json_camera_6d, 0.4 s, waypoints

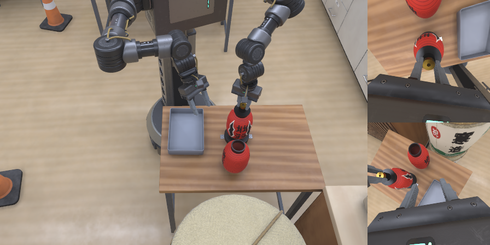R 72 -60 1246, 35 80 48, -75 55 -37, 56. L 255 -74 1331, 2 58 81, -88 -38 29, 28. Base. Camera 2032, -1 -58 -81
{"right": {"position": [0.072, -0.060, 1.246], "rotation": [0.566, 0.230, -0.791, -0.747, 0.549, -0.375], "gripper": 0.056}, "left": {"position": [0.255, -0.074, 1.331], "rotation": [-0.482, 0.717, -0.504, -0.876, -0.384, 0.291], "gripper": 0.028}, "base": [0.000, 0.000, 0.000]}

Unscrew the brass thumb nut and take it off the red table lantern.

{"right": {"position": [0.072, -0.060, 1.246], "rotation": [0.566, 0.230, -0.791, -0.747, 0.548, -0.375], "gripper": 0.056}, "left": {"position": [0.255, -0.075, 1.331], "rotation": [0.457, 0.719, -0.523, -0.889, 0.380, -0.255], "gripper": 0.000}, "base": [0.000, 0.000, 0.000]}
